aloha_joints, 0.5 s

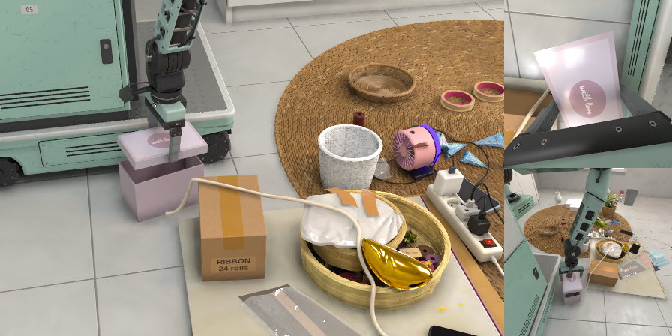R joints 89 76 -13 126 -22 -20 -89, 126 -395 170, -9 5 -99, -28 96 8, 103. Torso joints 236. Camera 6 -1734 1072, 19 79 -59, 97 -22 2
[1.556, 1.327, -0.235, 2.200, -0.389, -0.356, -1.546, 0.94, 0.236]

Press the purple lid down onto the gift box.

[1.546, 1.394, -0.236, 2.155, -0.375, -0.381, -1.535, 0.92, 0.237]
